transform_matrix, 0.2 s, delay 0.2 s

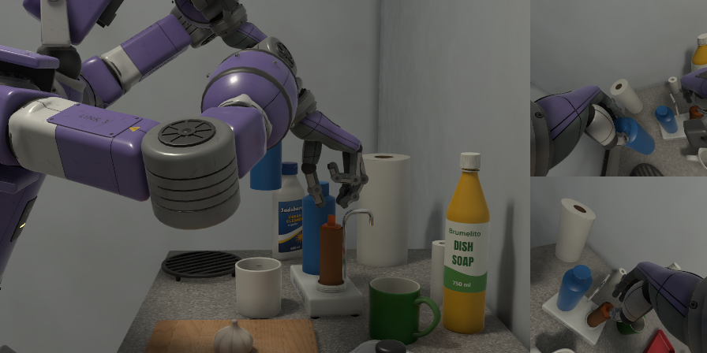R 523 -87 176, 0 0 -100, 99 17 0, 19, tips 15 30 124, 24 64 126, 6 64 125, -10 40 66. L 434 69 311, -1 0 -100, -91 -42 0, 25, tips 16 -26 125, 23 -66 126, 7 -65 125, -10 -43 55. Base. Camera 365 -1027 371, 6 98 -17, 100 -6 -1
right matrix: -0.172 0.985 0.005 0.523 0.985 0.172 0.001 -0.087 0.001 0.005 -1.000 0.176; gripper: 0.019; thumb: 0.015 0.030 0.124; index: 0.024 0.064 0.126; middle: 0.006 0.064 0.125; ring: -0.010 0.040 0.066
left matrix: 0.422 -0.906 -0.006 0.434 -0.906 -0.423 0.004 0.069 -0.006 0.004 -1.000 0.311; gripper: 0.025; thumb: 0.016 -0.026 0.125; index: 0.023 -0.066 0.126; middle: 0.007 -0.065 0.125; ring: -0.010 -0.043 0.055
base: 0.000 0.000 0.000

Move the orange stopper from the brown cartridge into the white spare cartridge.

right matrix: -0.173 0.985 0.003 0.521 0.985 0.173 0.002 -0.088 0.001 0.004 -1.000 0.148; gripper: 0.008; thumb: 0.015 0.035 0.124; index: 0.024 0.057 0.126; middle: 0.006 0.057 0.125; ring: -0.010 0.040 0.067
left matrix: 0.423 -0.906 -0.006 0.434 -0.906 -0.423 0.004 0.069 -0.006 0.003 -1.000 0.312; gripper: 0.009; thumb: 0.018 -0.042 0.121; index: 0.022 -0.054 0.122; middle: 0.006 -0.060 0.123; ring: -0.010 -0.042 0.056
